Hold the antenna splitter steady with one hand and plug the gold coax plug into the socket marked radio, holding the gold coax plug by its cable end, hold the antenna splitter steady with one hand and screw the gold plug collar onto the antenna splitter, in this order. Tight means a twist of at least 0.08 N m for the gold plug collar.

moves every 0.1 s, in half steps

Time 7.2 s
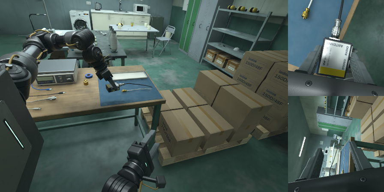C535 R520607337550503586533592478052e466651231 L465612433543589514547491412056e378557435

R502506501503504503500 L515494477
R500504500 L514492479499496498500
R499504502501502502500 L514492479
R501506502501502502500 L516494480499496498500
R501506502503502503500 L516494480
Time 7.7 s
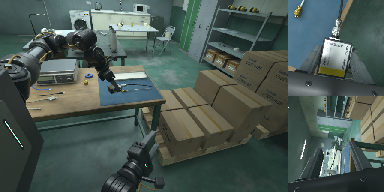C535 R520608337552502585530593479052e463651233 L469611427544589514550489414056e384559436

R499506502503502503500e493500502 L516494480498498499500e524496505
R499504502503502503500e493500502 L517494478498496499500e524486505
R500504500501502502500e493500502 L530488461497492497500e544472506
R500502500 L550482433495488495500e580456504
L569478412495486495500e612436503
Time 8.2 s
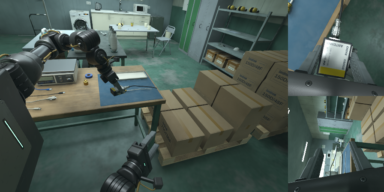C535 R520610338554502584528594480052e461651233 L476609419545588514554486417056e394555437

L576480401493486496500e629420491
L577484399493486496500e636404475
L577486399491484493500e635392457
L577490399492484491500e638394438
R501498498 L577494397491484493500e641418428
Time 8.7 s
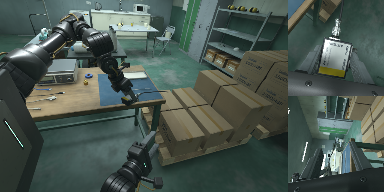C535 R520610338554502584528594480052e461651233 L493606397547587515563479425056e427531430

L577498397491484493500e640446419
L579502398491484493500e635466412
L579506398491484493500e625458398
L577510397491484493500e614466393
L574510403491484493500e598480397
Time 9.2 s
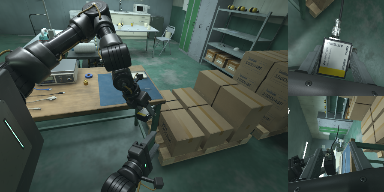C535 R520610338554502584528594480052e461651233 L514607369549586517572471437056e460519407

L565512410491486493500e582498411
L553510430493490494500
L536508454495494495500
R498500501 L520504474497496497500
L507500490
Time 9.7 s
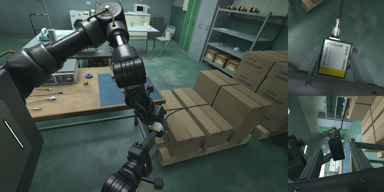C535 R520610338554502584528594480052e461651233 L526609354551585517576465445056e474520391

L501498496
hold
hold
R507500512
R515500527500500500490
R525498543
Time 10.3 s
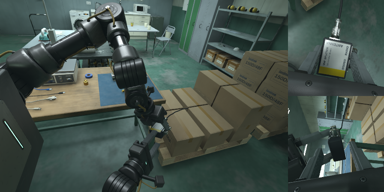C535 R521610339554502584528594480052e463651235 L526609353551585516576465445056e474520391

R531500551
R530500546
R523500538
R516500525
R510500517
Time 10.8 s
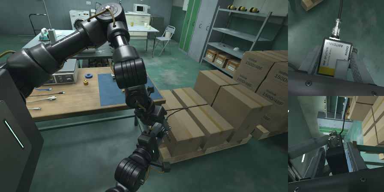C535 R528610350554502584528594480042e468647244 L526609353551585516576465445056e474520391

R506500508
hold
hold
R498500499500500500460
R498500499500500500460
R500500500500500500460
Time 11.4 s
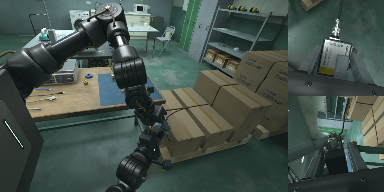C535 R529610351554502584528594480037e468647244 L526609353551585516576465445056e474520391

R500500500500500500463
hold
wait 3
L500498500500500500520
hold
hold
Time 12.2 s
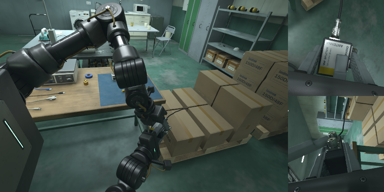C535 R529610352554502584528594480030e468647244 L526609353550585516576465445057e474520391

hold
L498500499
hold
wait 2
L499494502
L498486506
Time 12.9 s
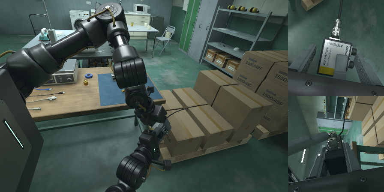C535 R529610352554502584528594480030e468647244 L526609353551585516576465445076e474520391

L496472513
L494458521
L491452533498494499500
L485454546492486500500
L477468564483474501500
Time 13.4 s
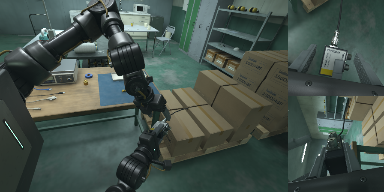C535 R529610351554502584528594480030e469647244 L525600360550585517578464449076e466515397

R500498500 L468484584476460504500e432502570
L459498601469448506500e424514576
L455506608465440505500e417524580
L453512613465436507500e415534578
L453516613467436507500e418538570
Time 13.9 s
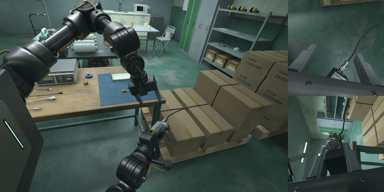C535 R529610351554502584528594480030e469647244 L515599384540591514592460497076e447519416

L453518613469436508460e423540559
L454524612471434506500e429540551
L454528612475434507500
L454530610477434508500
L455534608478436510500
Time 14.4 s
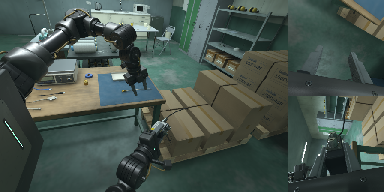C535 R529610352554502584528594480030e469646244 L505604409529595510581470550052e430530429

L455538608478434510500
L455542608481434509500e466530517
L455544608485434510500
L455546606487436511500
L456550604487436511500
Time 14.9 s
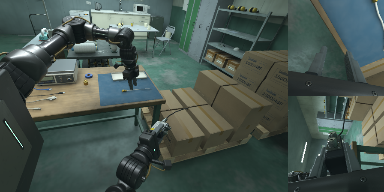C535 R529610352554502584528594480030e469647244 L494614436516599506542488590036e423538433

L459554601488438511500
L457556600490436512500
L460554595492440512500
L463550585495446511500
L475540566497460510500
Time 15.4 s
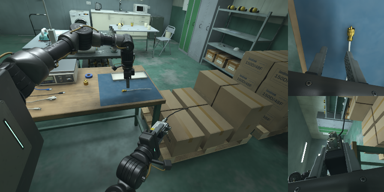C535 R529610352554502584528594480030e469647244 L483629462503600500487500599036e429546433

L483528545500472506500
L491514523501484502500
L495504509
hold
hold
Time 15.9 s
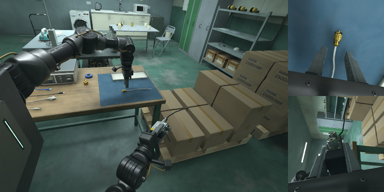C535 R529610352554502584528594480030e469647244 L480633469500600500473500596036e433549432

hold
hold
hold
L500510500499498502491e509498496
L500522500498496501500
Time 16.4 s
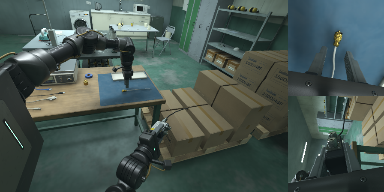C535 R529610351554502584528594480030e469647244 L480634469500600500472500596034e433549432

L502534501498496501500
L500542500500494500500
L500540500500496500500
L498532499
L500520500
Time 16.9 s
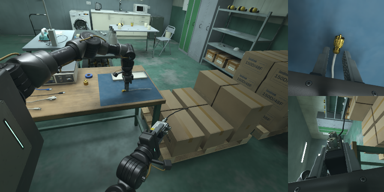C535 R529610352554502584528594480030e469647244 L480643469500600499469501595027e436554432

L500514500
L500508500
hold
hold
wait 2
L501498498500500500473
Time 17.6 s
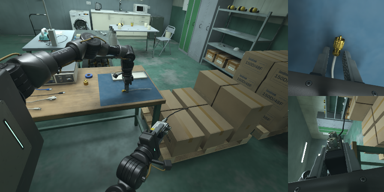C535 R529610351554502584528594480030e469647244 L480645469500600499469501595027e436555432

hold
hold
hold
hold
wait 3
L500492500
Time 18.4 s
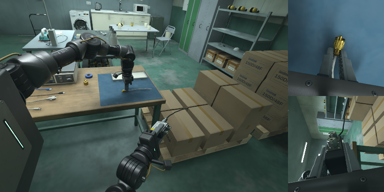C535 R529610352554502584528594480030e469647244 L480645469500600499469501595013e436555432

L500482500
L501462496
L505448489500502500500
L515434471498506499500
L524430453496510499500
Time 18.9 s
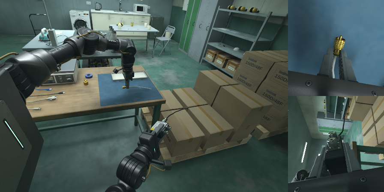C535 R529610352554502584528594480030e469647244 L481635467500600499471501596013e434550432

L537430429494514498500
L546436413492518498500e505458491
L553440403490520497500e515452485
L556440399488522497500e520450481
L556442398489522495500e523454479
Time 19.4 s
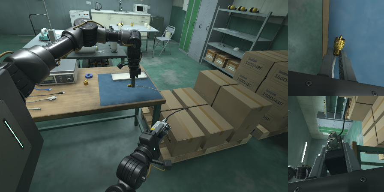C535 R529610352554502584528594480030e469646244 L494618444502600492488508599013e436539429

L557446394491522495500e526454476
L557450394491522495500e528460475
L558452392491522495500e535466473
L560456392490522493500e537474473
L559458394490522493500
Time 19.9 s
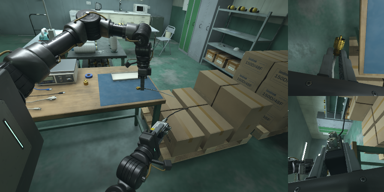C535 R529610351554502584528594480030e469647244 L507607420504599485505515599013e443529423

L558460392490524493500
L559464390490524493500
L560468390492522491500
L561472388492522491500e547486459
L561476388490522491500e548486456
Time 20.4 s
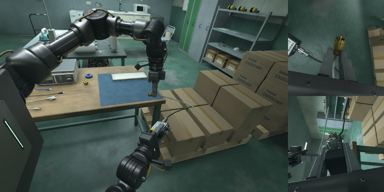C535 R529610352554502584528594480030e469647244 L523598391507597476527521594013e455525414

L561478388490522491500
L561482388491522489500
L561486388493522490500
L562490387491524489500
L562494387491524487500
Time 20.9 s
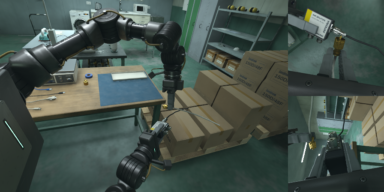C535 R529610352554502584528594480030e469647245 L538594363509594467547525585013e469525401

L562498387491522487500
L558504392493520488500
L547512409493518490500
L530524432495516490500
L508534465496510493500
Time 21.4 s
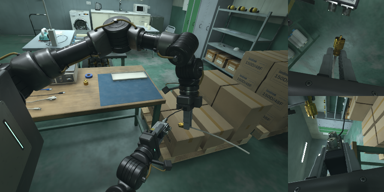C535 R529610351554502584528594480030e469647245 L550598340511591461562525575013e480529387

L488540490
L476536510
L475526516
L482516512
L488508507
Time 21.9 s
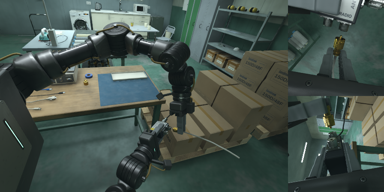C535 R529610352554502584528594480030e469647244 L545605342512591460563524574013e478535394

hold
L498500501
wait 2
L498500499
L498500501
L495500505
L494502507
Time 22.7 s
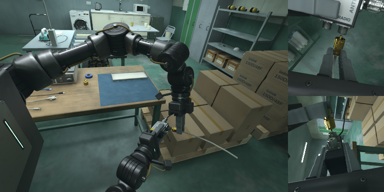C535 R529610351554502584528594480030e469647244 L544605343512591460563525574013e478535395

L492502506
L493502504
L493502504
L493502504
L493502504500500500500
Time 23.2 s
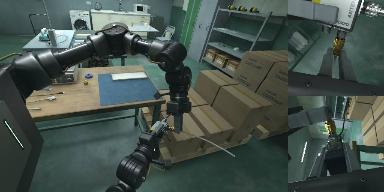C535 R529610352553502585528594480030e469647244 L543606344512591460563524574013e476535397

L495502503
hold
hold
L493502502
L490504505499498502500
L485506510
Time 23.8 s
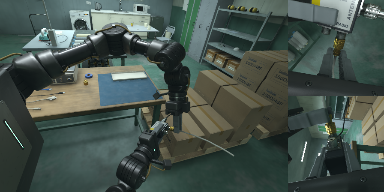C535 R528610352553502585528594480030e469647244 L542606344513590459563524574013e476536398

L484508512499496502500e487500517
L482510513
L484510512501496504500
L490506507501498504500
L495504503
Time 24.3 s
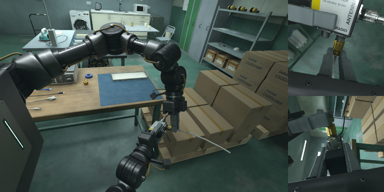C535 R527610352552503585528594480030e469647244 L540607346514590458561525575013e473536401

L501502498503502503500
L504498493503504503500
L509496492504504501500
L509496492502504501500
L505496495
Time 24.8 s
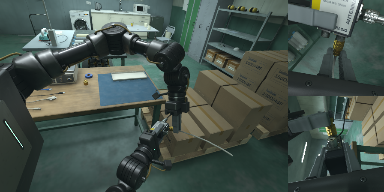C535 R529610351554502584527594480030e469647244 L542606345512591460562525574013e476535398

hold
hold
L501498498501500498511
hold
L498500499
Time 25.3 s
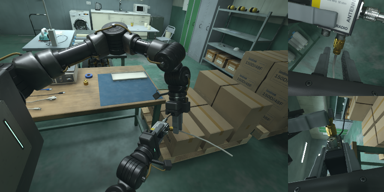C535 R529610351554502584527594480030e469647245 L542606344512591460563524574024e476535397

L495502503
L490504507
L485506510499500502500
L484506512
L485506508
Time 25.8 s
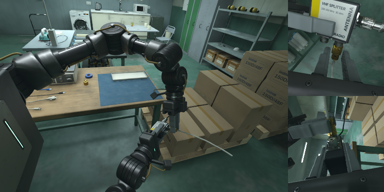C535 R529610351554502584528594480030e469647244 L539607347512591460563525574024e474536400

L485500500
L488498490
L494512484
L500532477
L501546473
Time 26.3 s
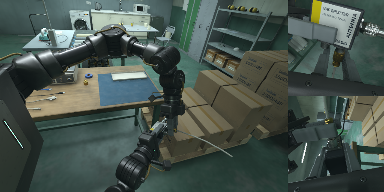C535 R529610351554502584527594480030e468647244 L538611344512591460563524574024e474538401

L503550474
L503550474
L505548474e516524486
L511534491
L516516511
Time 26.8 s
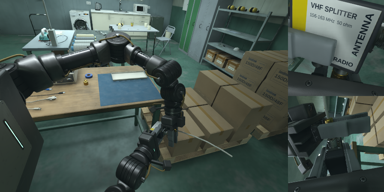C535 R529610351554502584527594480030e468647244 L540621340511591460563525574024e478544398

L512490522
L503468526
L497452526
L495448526
L495448524
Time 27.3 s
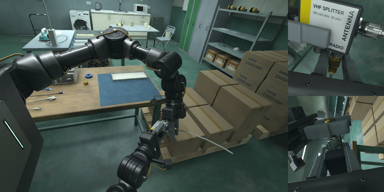C535 R529610352553502585528594480030e469646245 L540613346512591460563525574025e476540400

L496452522
L490464507
L482480489
L486508475
L497530474
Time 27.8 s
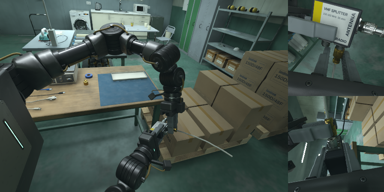C535 R529610351554502584527594480030e468647244 L538609345512591460563524574025e473536401

L503546474
L505550474
L503550474e516524488
L503548476
L510534493
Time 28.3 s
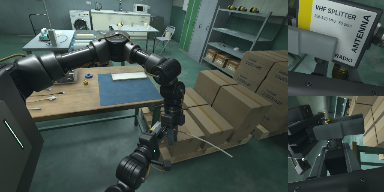C535 R529610351554502584527594480030e468647244 L539620340511591460563525574024e477543399

L516518511
L514490523
L502468523
L497450526
L495448524
